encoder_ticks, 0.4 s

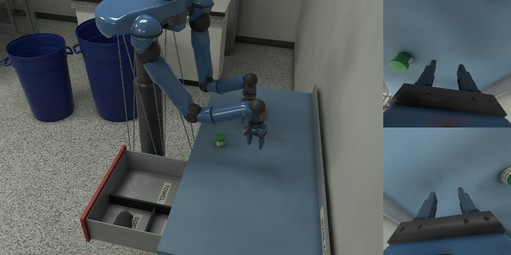R joints -17 31 85 1 -111 -71, 599 -60 325, 8 5 -100, -100 4 -8, 52. L joints -8 6 119 11 -111 -46, 477 116 308, 19 -20 -96, 85 53 6, 52. Torso joints 734. Base. Camera 1035 -1316 1458, -42 65 -63, 83 56 2
1859,2404,3014,2062,785,1243,52,1958,2111,3397,2174,787,1529,52,734,0,0,2048

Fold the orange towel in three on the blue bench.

1858,2402,3017,2061,784,1244,52,1957,2110,3400,2174,787,1530,52,734,-29,77,2143
